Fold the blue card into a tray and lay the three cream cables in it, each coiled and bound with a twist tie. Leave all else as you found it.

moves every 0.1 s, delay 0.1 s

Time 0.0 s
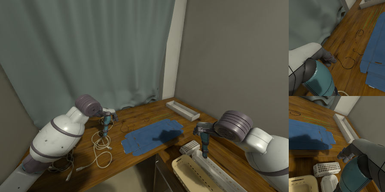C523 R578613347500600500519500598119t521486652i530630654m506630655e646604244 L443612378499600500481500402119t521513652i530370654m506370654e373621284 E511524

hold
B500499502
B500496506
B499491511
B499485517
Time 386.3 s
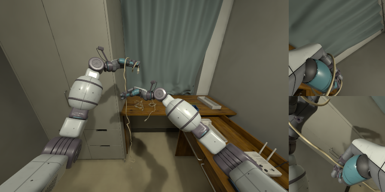C522 R464562399408519467466500594000t518571645i529560652m505557652e593603316 L487514421599507492492500400000t520450653i530437655m506438654e413595322 E500523

hold
hold
hold
R499500499t507510494i499485493m502494496
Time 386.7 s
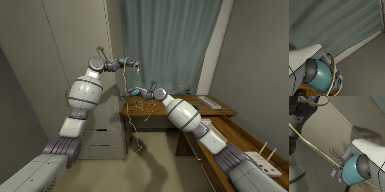C522 R464562399408519467466500594000t518571645i529560652m505557652e593603316 L487514421599507492492500400000t520450653i530437655m506438654e413595322 E500523

R498500499t505499500i500494497m501500499
R497501499t503481506i499506501m501511501
R497501499t501472508i497515503m500517503
R497501499t501471509i499514503
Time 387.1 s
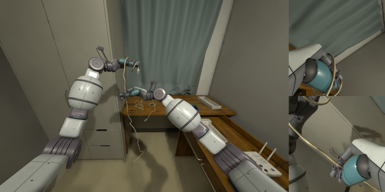C522 R463562399408519467466500594000t520571645i532560652m505558651e593603316 L487514421599507492492500400000t520450653i530437655m506438654e413595322 E500523

R497500499
R497500499m500514505
R498500499
R498501499
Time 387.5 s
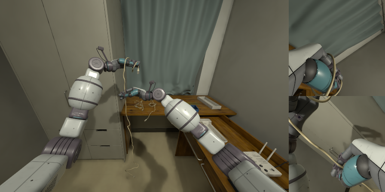C522 R462562399408519467466500594000t520571643i531562651m505561650e592603316 L487514421599507492492500400000t520450653i530437655m506438654e413595322 E500523

R498501499t501477510i498509504m500506505
Rt501480510i498505504m500503505
hold
Rt502482509i499502503m501500503
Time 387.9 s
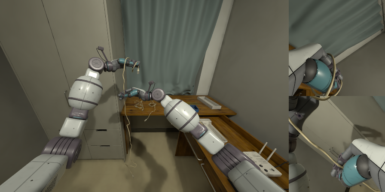C522 R461563398408519467466500594000t520571644i531562652m505560651e592603316 L487514421599507492492500400000t520450653i530437655m506438654e413595322 E500523

Rt502483508i499500501
Rt502485508i499498501
Rt502484507i498500500
Rt502488505i498496499m501499500
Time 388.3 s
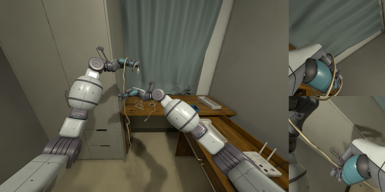C522 R461563398408519467466500594000t520570646i532563655m505559654e592603316 L487514421599507492492500400000t520450653i530437655m506438654e413595322 E500523

Rt502492503i497492497m501498499
hold
hold
hold
